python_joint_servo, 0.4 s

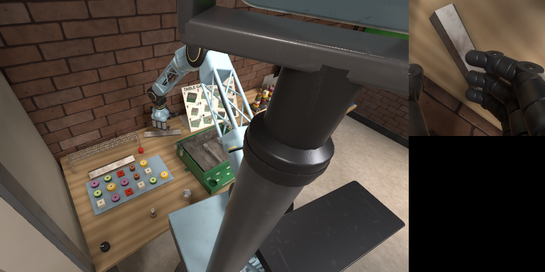R joints 4 55 16 87 -33 37 -108, 839 48 89, 11 -11 -99, -74 66 -16, 63, tips 0 -92 175, 30 -6 165, 0 -6 166, -30 -6 165. Torso joints 594. Base. Camera -126 310 947, 63 -37 -68, -43 -90 9
arm.servo_j([0.077, 0.961, 0.273, 1.522, -0.580, 0.648, -1.878])
arm.gripper.move(0.063)
arm.move_thumb(0.000, -0.092, 0.175)
arm.move_index(0.030, -0.006, 0.165)
arm.move_middle(0.000, -0.006, 0.166)
arm.move_ring(-0.030, -0.006, 0.165)
torso.move(0.594)
base.move(0.000, 0.000, 0.000)

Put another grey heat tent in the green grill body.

arm.servo_j([0.177, 0.964, 0.393, 1.592, -0.700, 0.585, -2.244])
arm.move_thumb(0.000, -0.093, 0.175)
arm.move_middle(0.000, -0.006, 0.165)
